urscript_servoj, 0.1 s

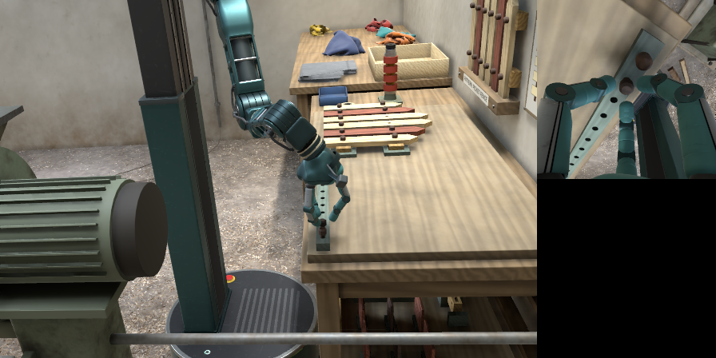R joints 68 21 88 37 -91 119, 309 -384 838, 0 0 -100, -100 -1 0, 28, tips 0 -23 153, 19 11 152, -19 11 152. Torso joints 686. Base. Camera 347 -1400 1401, -13 90 -42, 99 11 -9
servoj([1.1807, 0.3728, 1.5323, 0.6399, -1.5951, 2.0692])
rq_move(207)
set_thumb([0.000, -0.023, 0.153])
set_index([0.019, 0.011, 0.152])
set_middle([-0.019, 0.011, 0.152])
set_torso([0.686])
set_base([0.000, 0.000, 0.0000])

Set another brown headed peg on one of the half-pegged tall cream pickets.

servoj([1.1811, 0.3663, 1.5036, 0.6398, -1.5657, 2.0467])
rq_move(212)
set_thumb([0.000, -0.020, 0.153])
set_index([0.017, 0.010, 0.152])
set_middle([-0.017, 0.010, 0.152])
set_base([0.000, 0.000, 0.0003])
